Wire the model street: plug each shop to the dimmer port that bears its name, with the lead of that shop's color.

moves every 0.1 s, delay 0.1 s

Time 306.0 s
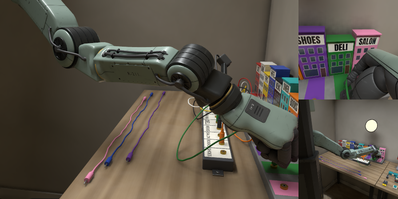C516 R567568379536585537576496435001t519541649i521570651m508553589r487548580e455518430

Rt501513496i502488496m500499498r500500498
R500501500t503524492i504479491m500499496r500500496
Rt503530489i505473488
Rt503529489m500500496r500500496
R500501500m500500496r500500497
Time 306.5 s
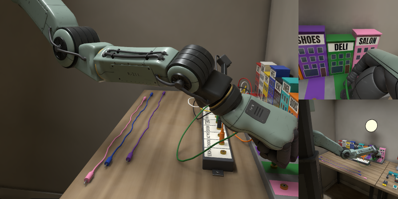C516 R567568380536585538576496435000t519543648i523567650m508552586r487548577e455518430

R500502500m500500496r500500497
Rm500500496r500500497
hold
Rm500500496r500501497
hold
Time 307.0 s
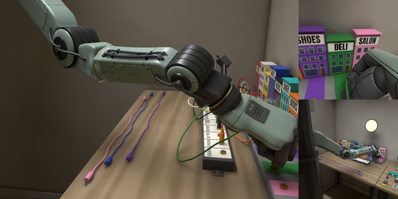C516 R567568380536585538576496435000t519543649i523568650m508552580r487548572e455518430

hold
R500505500m500501498r500501498
R500509500
R499511500500500501500
R499513501m500501499r500502499
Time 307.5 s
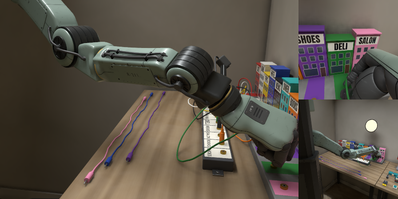C516 R566569379536585538576496435000t520543649i523567650m508553576r487550568e455517429

R500513501
R500514501
R500515501
hold
hold
R500509501
